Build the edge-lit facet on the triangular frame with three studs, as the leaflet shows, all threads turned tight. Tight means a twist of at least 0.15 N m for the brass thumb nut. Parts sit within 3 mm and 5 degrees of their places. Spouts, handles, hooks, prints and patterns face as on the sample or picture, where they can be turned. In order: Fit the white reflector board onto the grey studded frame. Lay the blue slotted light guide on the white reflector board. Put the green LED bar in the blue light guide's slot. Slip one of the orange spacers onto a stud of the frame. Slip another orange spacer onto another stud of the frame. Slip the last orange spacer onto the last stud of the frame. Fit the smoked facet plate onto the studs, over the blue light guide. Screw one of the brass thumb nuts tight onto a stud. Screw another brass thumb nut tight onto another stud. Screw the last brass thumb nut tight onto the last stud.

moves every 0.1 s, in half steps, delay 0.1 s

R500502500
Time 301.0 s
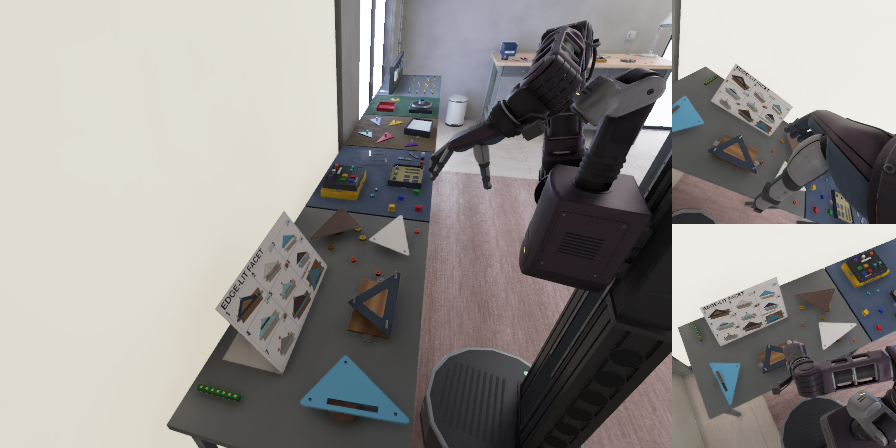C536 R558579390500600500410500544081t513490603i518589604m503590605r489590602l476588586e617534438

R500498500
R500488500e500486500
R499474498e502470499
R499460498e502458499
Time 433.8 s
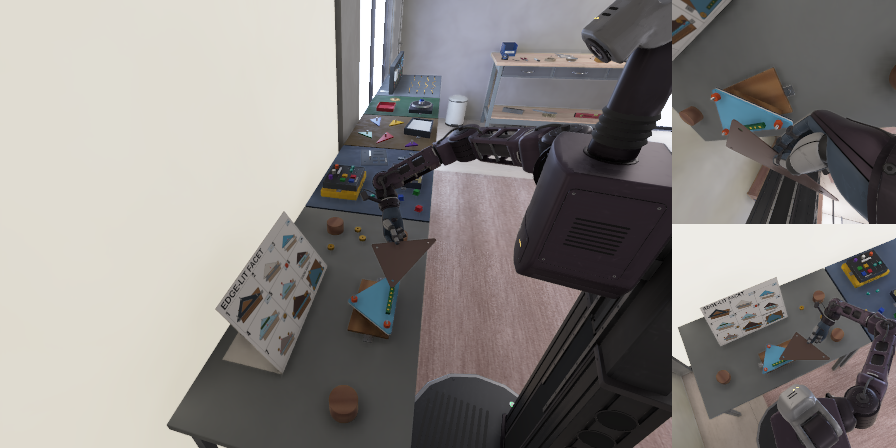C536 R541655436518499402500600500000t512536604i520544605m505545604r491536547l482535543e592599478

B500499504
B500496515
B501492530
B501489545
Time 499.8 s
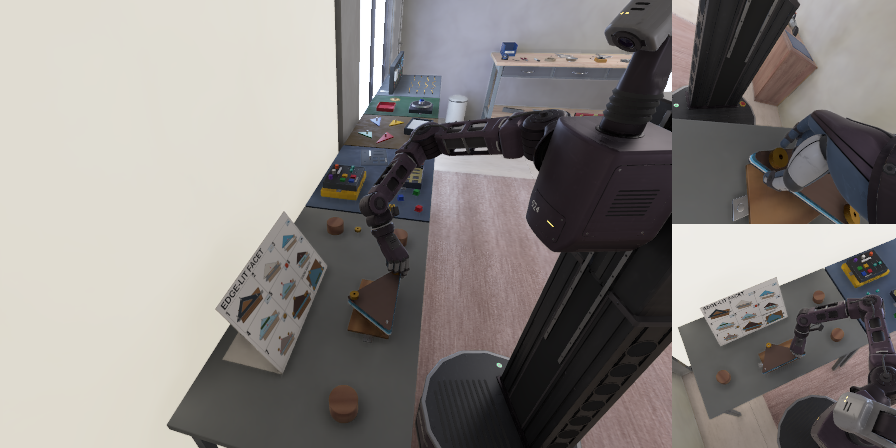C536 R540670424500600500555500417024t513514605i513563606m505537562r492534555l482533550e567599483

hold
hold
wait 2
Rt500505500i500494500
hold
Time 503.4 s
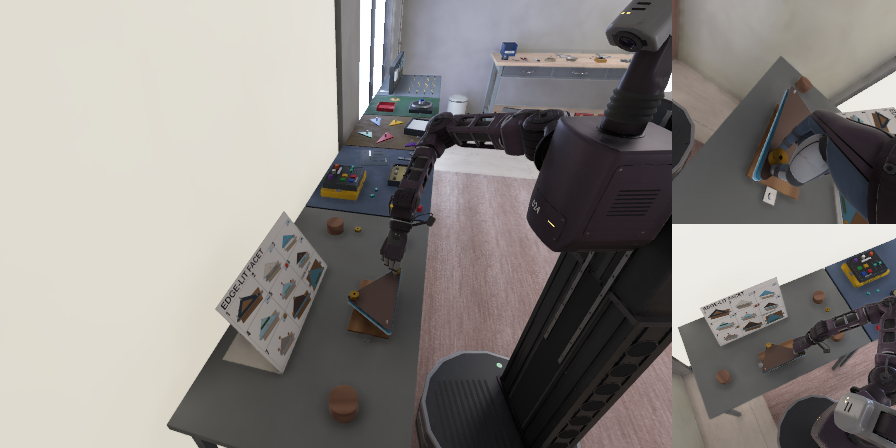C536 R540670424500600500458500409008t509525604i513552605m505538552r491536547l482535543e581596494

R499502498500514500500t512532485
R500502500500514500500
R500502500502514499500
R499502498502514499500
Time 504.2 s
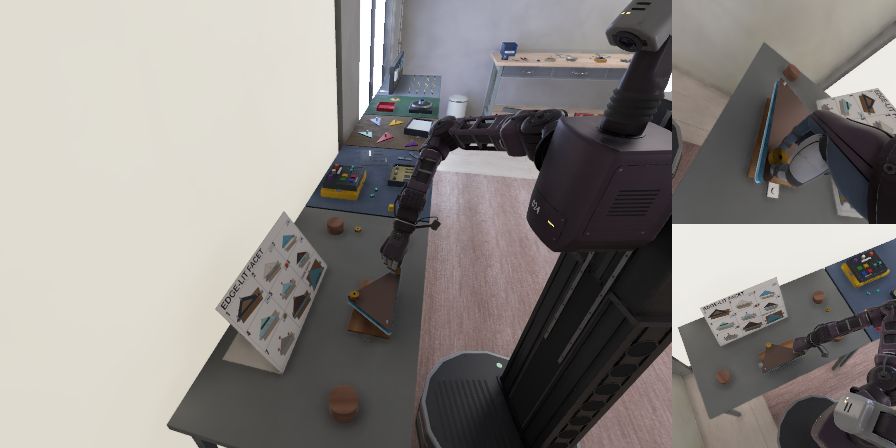C536 R540670424500600501442501419008t510524604i514552605m505538552r491536547l482535543e584599495

R500502497500496500500t513532484i506470485
hold
hold
R502502499
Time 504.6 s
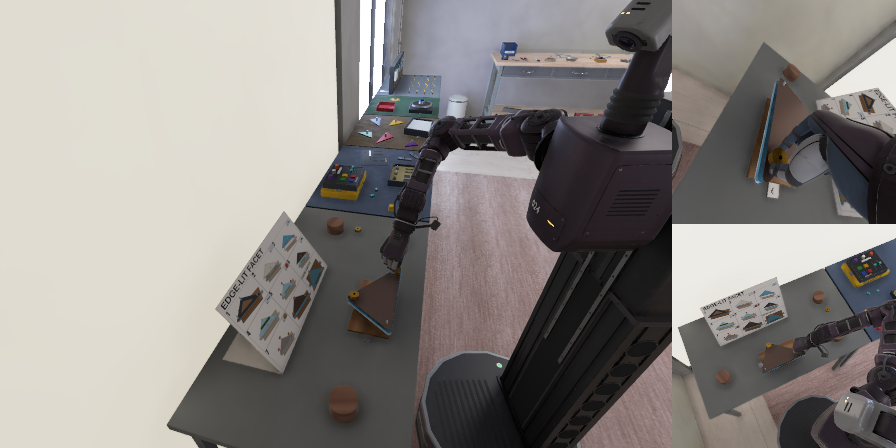C536 R540670424500600500443501418009t511524604i513552605m505538552r491536547l482535543e584599495

hold
R502502499500504500500
R502502499500510500500
R502502499501516502500
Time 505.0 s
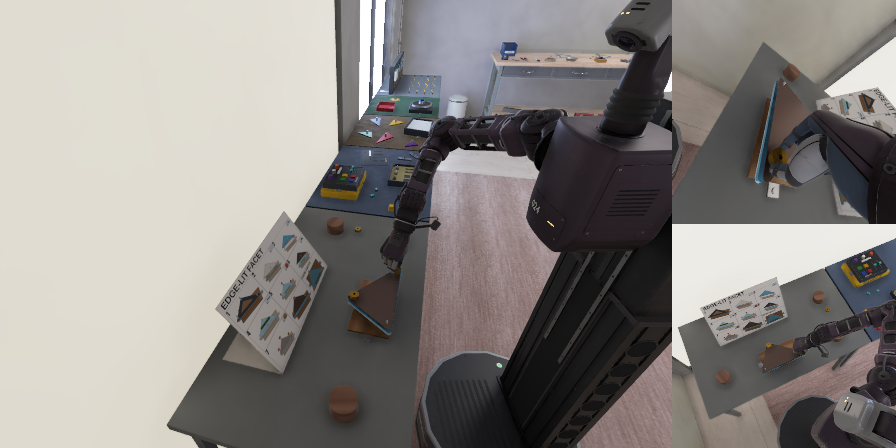C536 R540670424500600500442500419008t511524604i513552605m505538552r491536547l482535543e584599495

R500502497501520502500
R500502497500520500500
R500502497500520500500
R502502499500518500500
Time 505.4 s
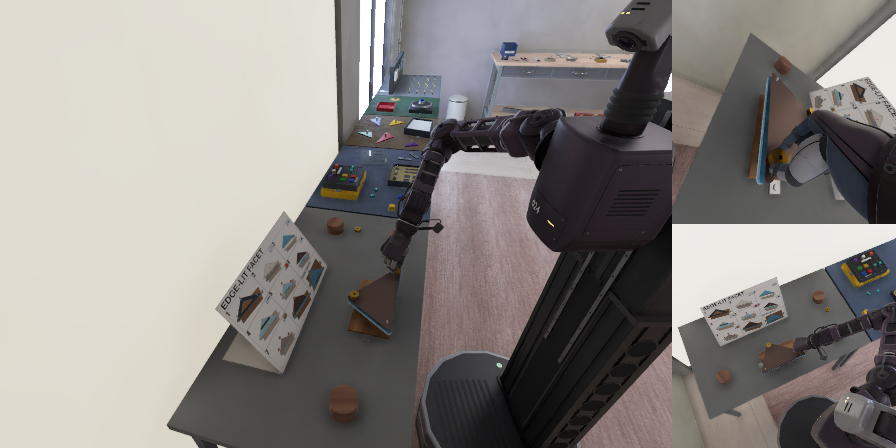C536 R540670424500600500432500427009t511524604i513552605m505538552r491536547l482535543e586601495

R502502499500512500500
Rt513533484i506471485
hold
hold
R500500497t509521493i503481493
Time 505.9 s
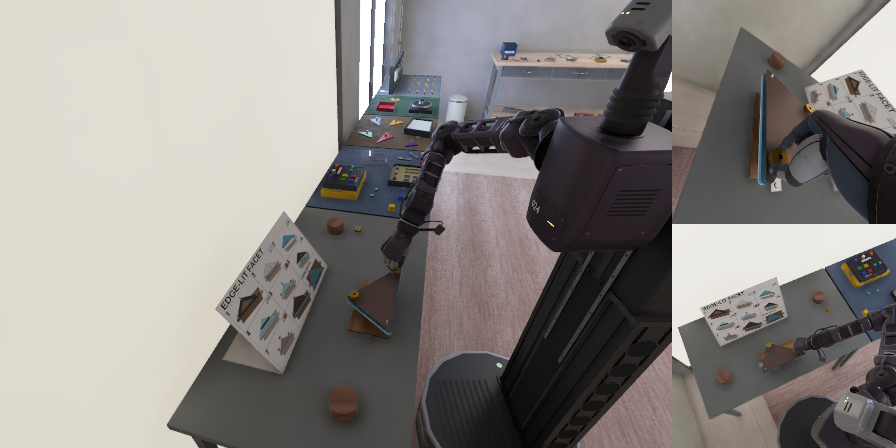C536 R540670424500600500428500431009t511524604i514553606m505538552r491536547l482535543e587603495

Rt501504499i500497499
R500500497t500498500i499502500
R502498499t500496500i499504500
R502490499t501493500i499507500m500500502r500499501l500500501
R500482500t502490500i499512499m500499505r500500503
R499468498t501493500i499508500r500498505l500498504
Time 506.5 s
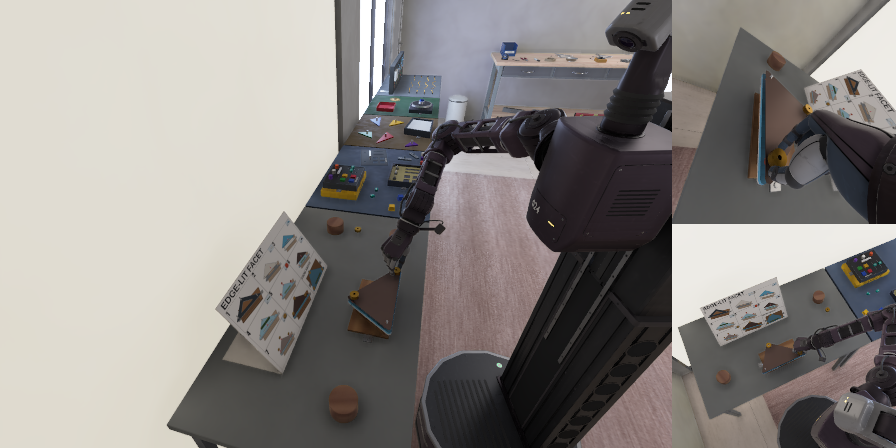C536 R540669424500600500427500431015t511520604i513557606m505538553r491536547l482535543e587602495

R500458497t501497500m500500505r500499503l500499503
R502462499m500500505r501498503l501499505
R502476499r501499503
R499490498m500499503l501499502
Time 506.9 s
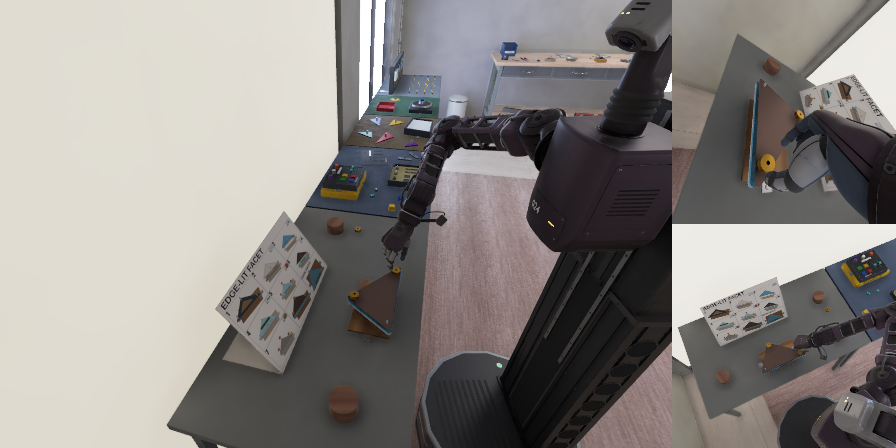C536 R540662424500600500427500431025t512513604i512565606m505537559r491534552l481533547e588599496

R500498497r500500502l500500501
Rm500500501l500500501
hold
hold
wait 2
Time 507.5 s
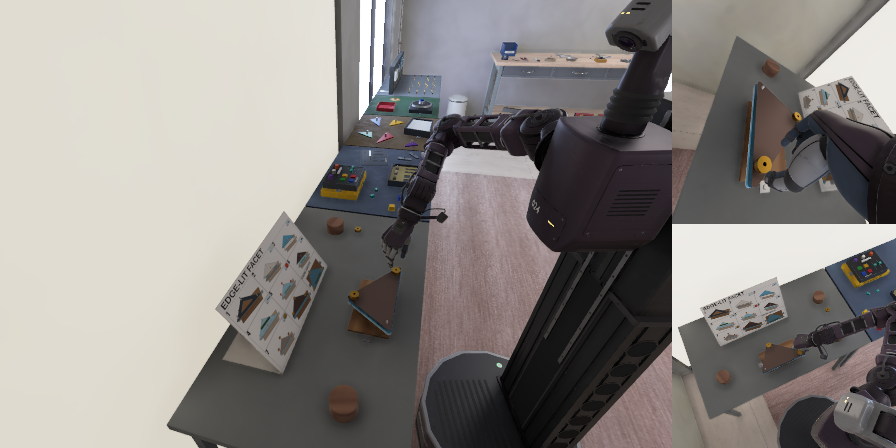C536 R540660424500600500427500431025t512514604i512565606m505537562r492534555l482533550e588598497

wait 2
R498502510500508500500
R493502525500516500500
R484502551500530500500
R475502572500542500500
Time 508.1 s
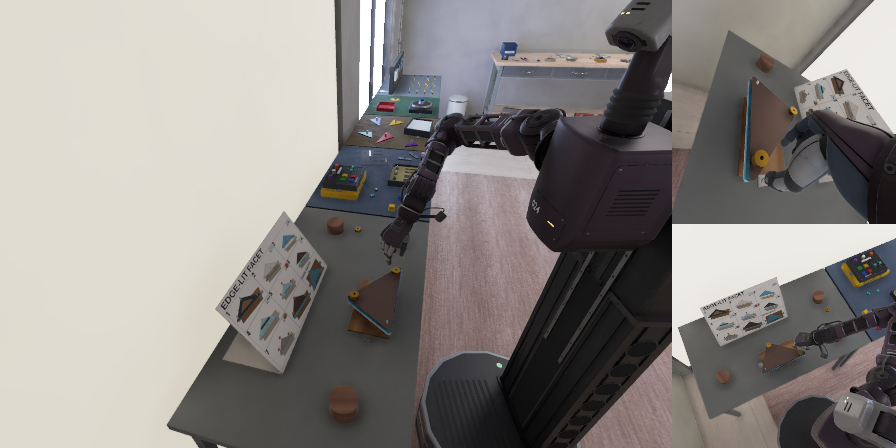C536 R539660428500600500422500437025t512514604i512565606m505537562r492534555l482533550e589598497

R471502592500554500500
R468502600501558502500
R466502601501560502500
R466502601501560502500
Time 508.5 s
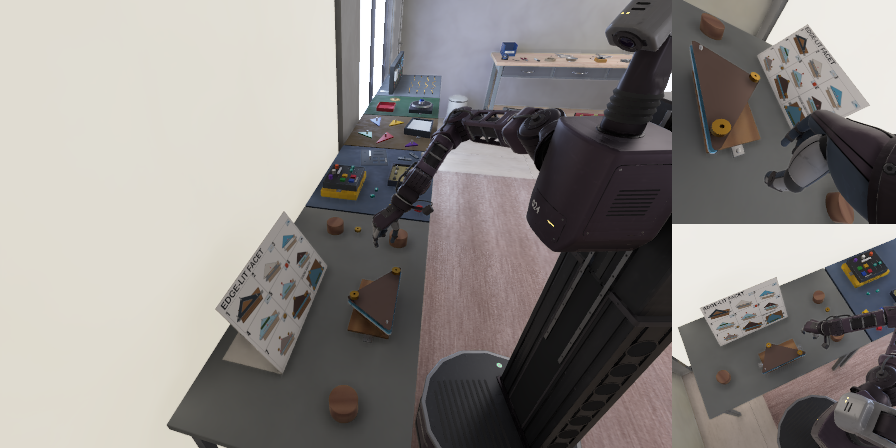C536 R533660447500600500405500470025t512514604i512565606m505537562r492534555l482533550e596594501

R466502601500560500500
R468502600500558500500
R469502601503558500500e503488503
R468500603503560500500e496488501
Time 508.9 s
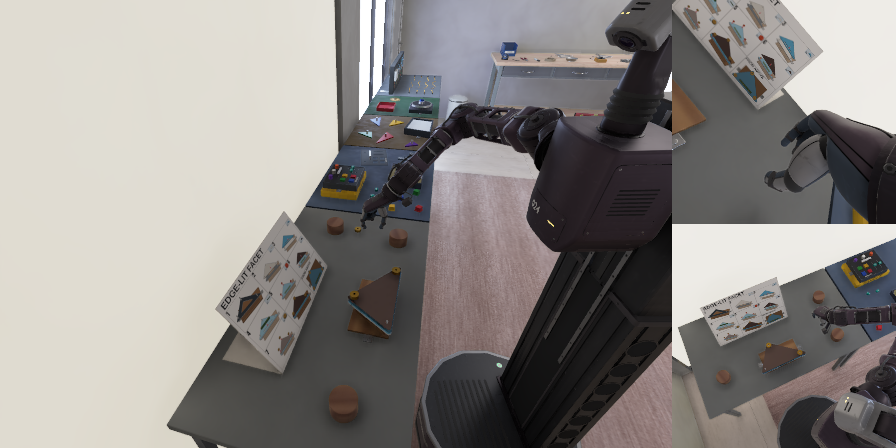C536 R526661468500600499401500511025t512514604i512565606m505537562r492534555l482533550e600592502

R466500601501560502500
R468504597500558500500
R471522589500552500500
R475542575503544500500
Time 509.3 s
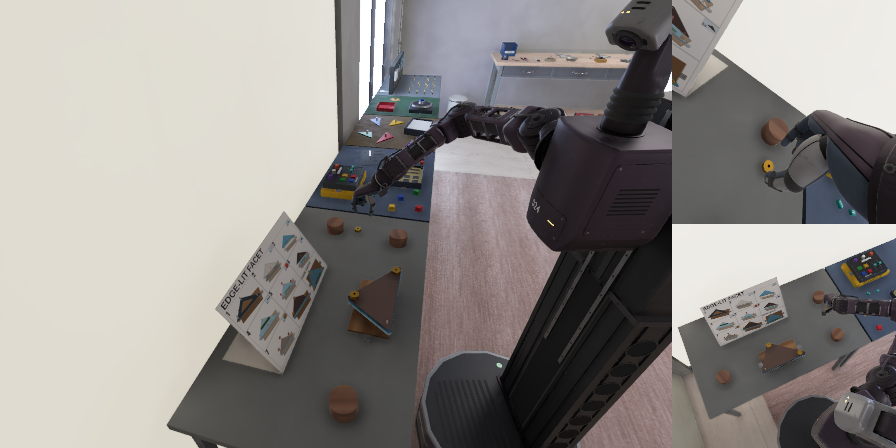C536 R520661489500600499414500551025t512514604i512565606m505537562r492534555l482533550e598591502

R484562549503530500500
R491570524503516500500
R497558505
R502538499500500500500
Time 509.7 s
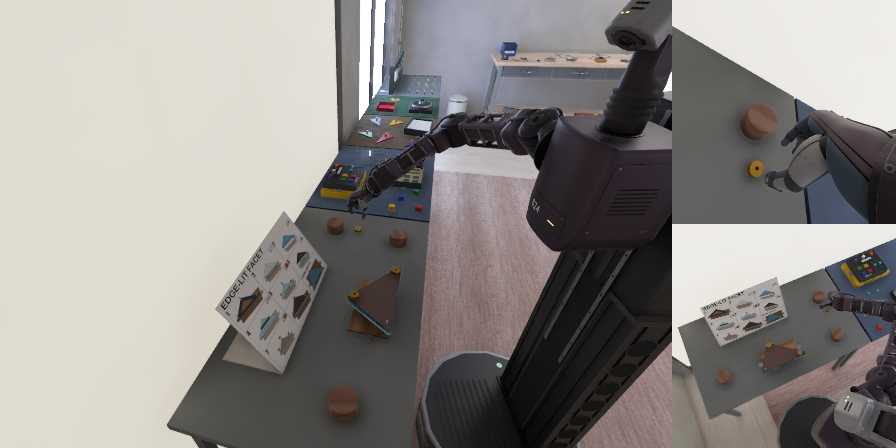C536 R517673498500600500425500566025t512514604i512565606m505537562r492534555l482533550e593598499

R502520499
R502508499
hold
hold
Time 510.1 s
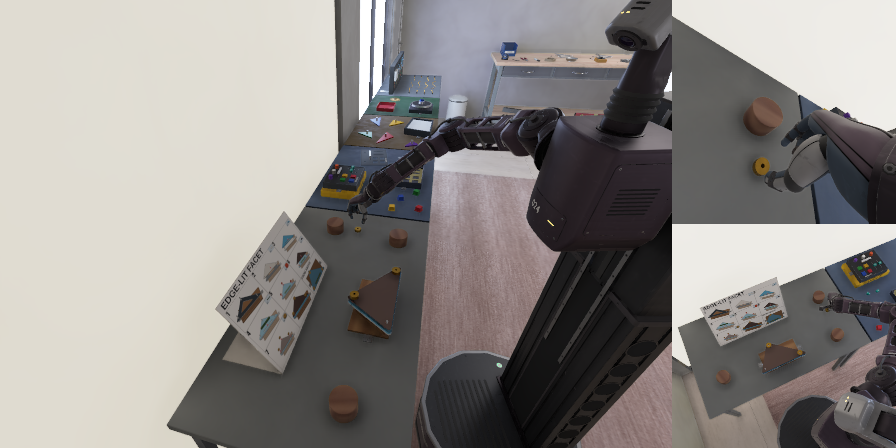C536 R517676498500600500425500566025t512514604i512565606m505537562r492534555l482533550e592600498

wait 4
R503516497
R505534496
R505544496
R503542497501502502500
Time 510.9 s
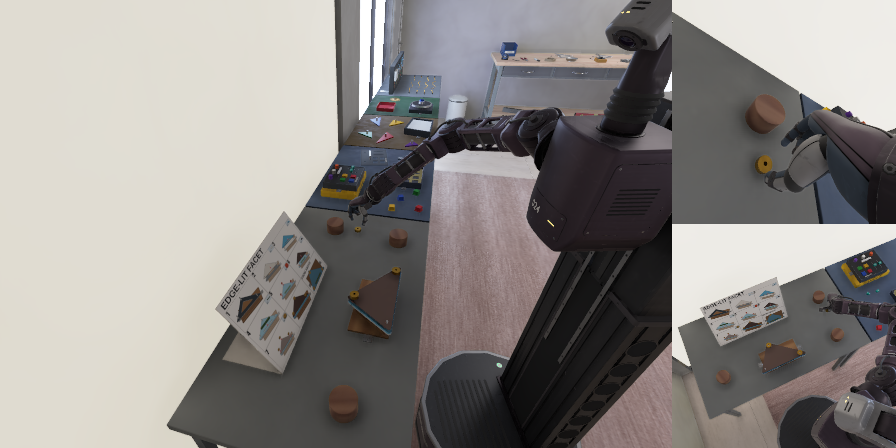C536 R517679498500600500424500566025t512514604i512565606m505537562r492534555l482533550e592602497

R502536499
R500528497
R502516499
R500506497
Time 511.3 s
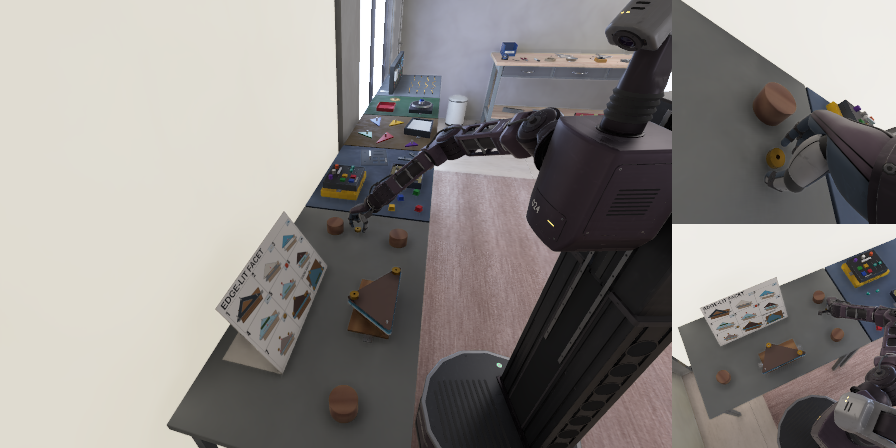C536 R517686498500600500425500566025t512514604i512565606m505537562r492534555l482533550e590606495

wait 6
R500500500
hold
hold
hold
Rt500505500i500494499
hold
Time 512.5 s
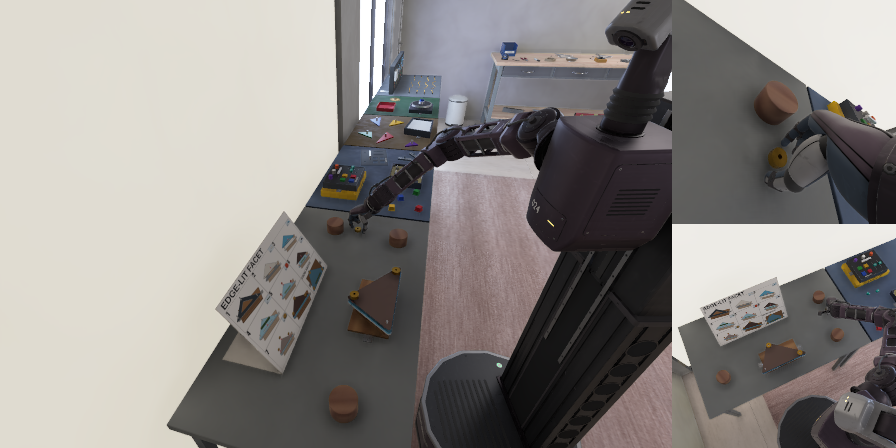C536 R517687498500600500425499566025t512514604i512565606m505537562r492534555l482533550e590606494

Rt500505500i500494500
Rt500504500i500496500
Rt500504500i500496500
Rt500504500i500495500
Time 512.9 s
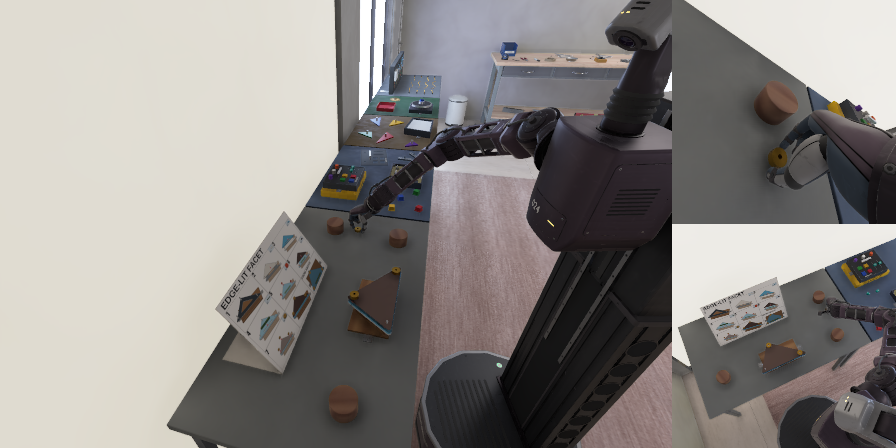C536 R517687498500600500425499566016t512519604i513559605m505537562r492534555l482533550e590606494

Rt500504500i500495500
Rt500504500i500495500
Rt501504499i501496499
Rt501509497i502491497m500500498r500501499l500500498
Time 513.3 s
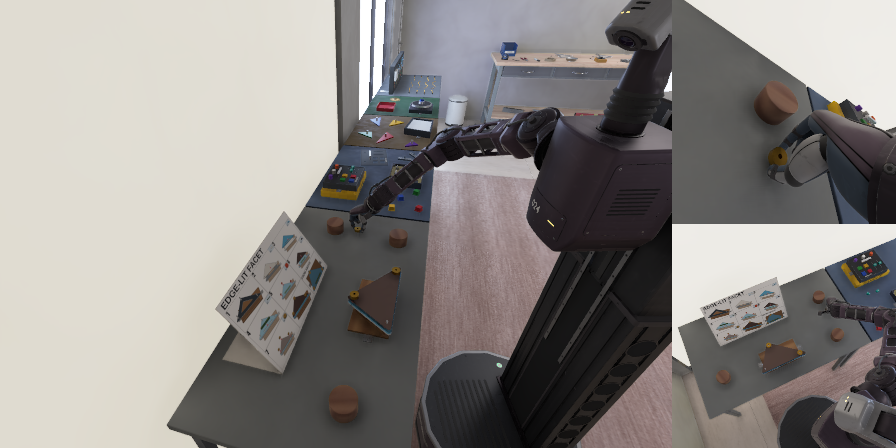C536 R517687498500600501425499566012t512522605i512555606m505537562r492534555l482533550e590606494

Rt501515495i502486495m500500497r500500497
Rt501515496l501500498
R500492497i502486496m500500497r500500498l501501498e498484507
R500476497r500500498
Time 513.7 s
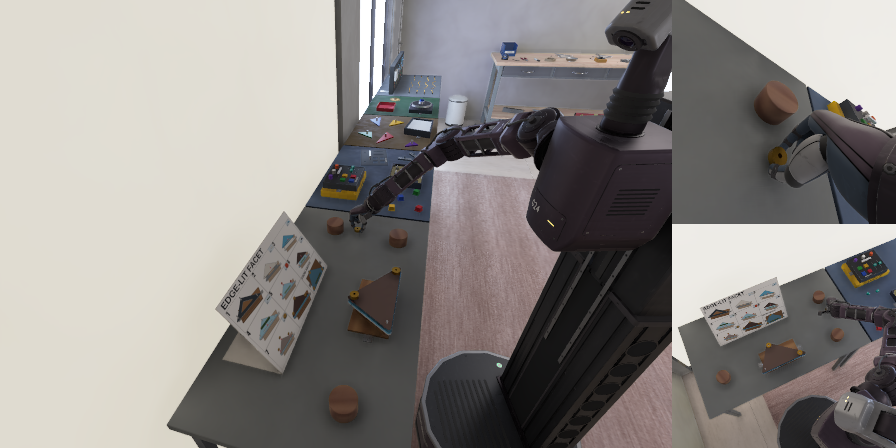C536 R517687498500600500425499566010t512523604i513554605m505537560r492534553l482533548e590606494

R502452499t502514496m500500497r500500498l500500498
R502428499
R502410499i502486495m500500497r500500498l500500498
R502406499
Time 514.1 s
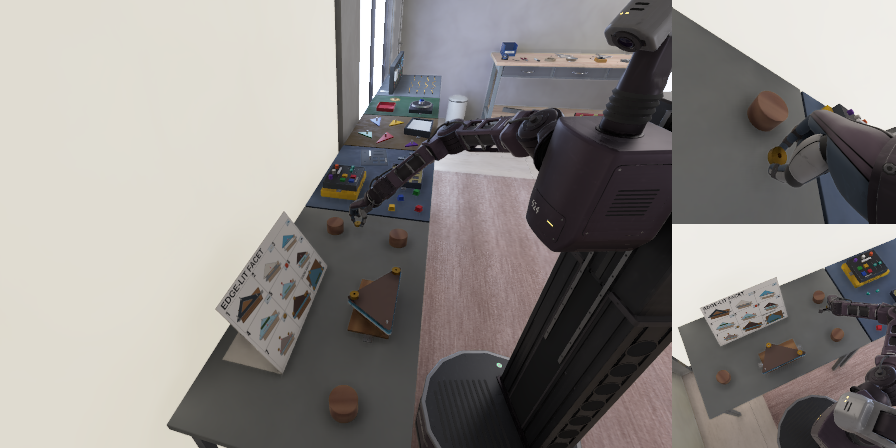C536 R517678498500600501425499566010t512523604i513554605m505537557r492534551l482533546e592601497

R501412489500492500500
R502424472499480498500m500500498r499501498l500501498
R505444454499466498500
R505472439500454500500
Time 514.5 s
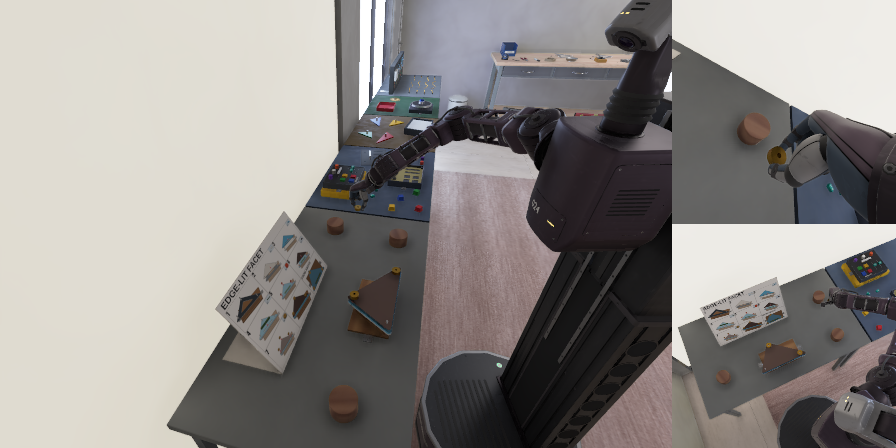C536 R517660495500600500421500562009t513523604i513553605m506537554r492534549l482534544e596592501

R507494432500446500500
R508502430500444500500
R508502430500446500500m500501499r500501499
R509502428500446500500
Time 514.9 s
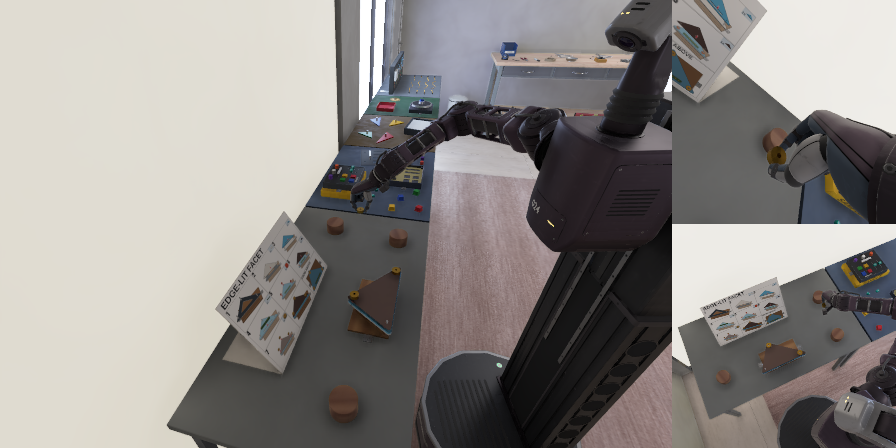C536 R519657483500600501405500531009t513523604i513553605m506537553r491535548l482535543e599590503

R508502427500446500500
R506502428500446500500
R508502430499446498500
R508500430499446498500e483496496
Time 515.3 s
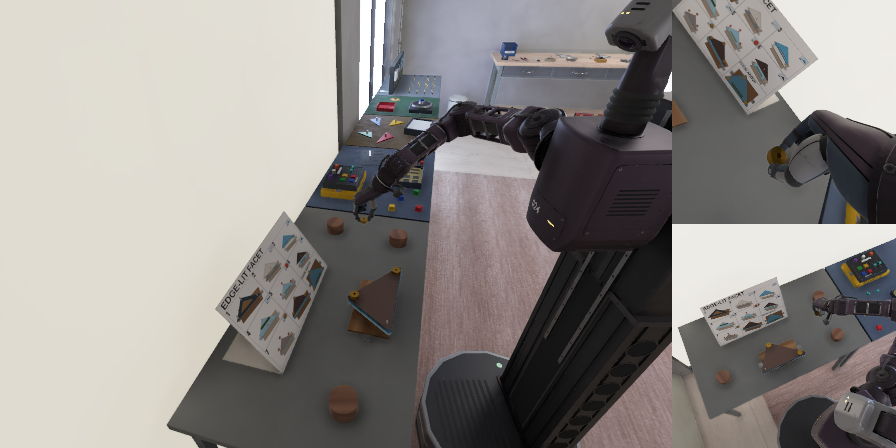C536 R520657468500600501400500493010t513523604i513553605m506538552r491535547l482535543e598591502

R506500428500446500500e479498494
R506500428500446500500e475498493
R508502430500444500500
R508500430498444501500t502513496i502489496r500501500
